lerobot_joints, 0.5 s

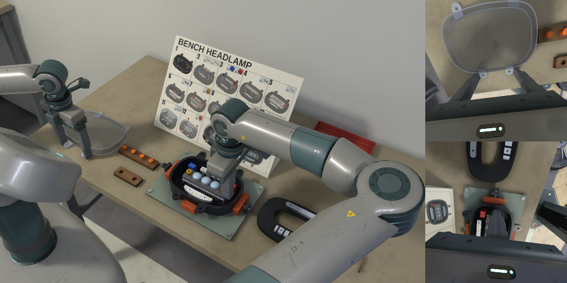R joints 109 25 -98 117 -75 83 -6, 493 -56 59, 2 -1 -100, -99 -10 -2, 0. L joints 127 87 -119 137 98 -94 56, 365 430 15, 0 0 -100, 10 -99 1, 98. Torso joints 560. Camera -15 -396 840, 57 44 -70, 63 -78 2
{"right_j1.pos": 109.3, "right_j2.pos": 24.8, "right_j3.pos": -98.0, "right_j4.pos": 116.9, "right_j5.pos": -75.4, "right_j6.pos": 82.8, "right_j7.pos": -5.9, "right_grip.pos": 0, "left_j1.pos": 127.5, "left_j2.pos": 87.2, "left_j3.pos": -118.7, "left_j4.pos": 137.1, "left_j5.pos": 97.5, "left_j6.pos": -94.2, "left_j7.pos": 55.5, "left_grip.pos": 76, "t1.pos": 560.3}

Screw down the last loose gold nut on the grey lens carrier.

{"right_j1.pos": 108.1, "right_j2.pos": 24.3, "right_j3.pos": -97.5, "right_j4.pos": 112.0, "right_j5.pos": -74.9, "right_j6.pos": 83.7, "right_j7.pos": -10.3, "right_grip.pos": 0, "left_j1.pos": 127.5, "left_j2.pos": 87.2, "left_j3.pos": -118.7, "left_j4.pos": 137.2, "left_j5.pos": 97.4, "left_j6.pos": -94.2, "left_j7.pos": 55.6, "left_grip.pos": 68, "t1.pos": 560.4}
